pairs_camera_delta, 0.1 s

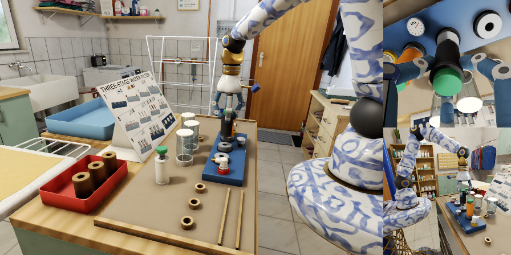R 127 -38 790, -2 93 37, -92 13 -37, 34, tips 0 -25 146, 22 13 146, -22 12 146. Base. Camera 422, 2 -93 -37

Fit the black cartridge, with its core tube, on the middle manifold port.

position x=-1 y=+5 z=+1 grip=-15 thumb thumb_x=+0 thumb_y=+16 thumb_z=-7 index index_x=-21 index_y=-12 index_z=-10 middle middle_x=+20 middle_y=-11 middle_z=-10 | base forward=+0 left=+0 turn_left=+0.0
